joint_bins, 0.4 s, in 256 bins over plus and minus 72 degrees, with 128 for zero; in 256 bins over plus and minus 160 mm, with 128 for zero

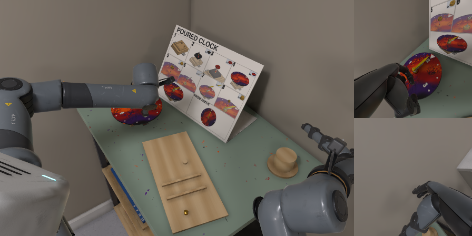R joints 36 24 -33 120 -5 -73 138, 636 -27 353, 67 73 -16, 70 -68 -21, 96, tips 17 -13 122, 29 106 123, 6 107 125, -18 107 121. L joints 31 89 -46 101 58 -85 109, 516 549 93, -6 -9 -99, -11 -99 9, 12, tips 17 -26 107, 26 -67 109, 6 -44 74, -13 -40 65. Torso joints 679. Camera 129 -144 783, 46 57 -68, 77 -63 -1

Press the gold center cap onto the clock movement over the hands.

128 128 128 128 128 128 128 255 128 128 128 128 128 128 128 128 128 128 128 128 126 130 127 157 124 119 149 33 128 128 128 128 128 128 128 128 128 128 128 129 129
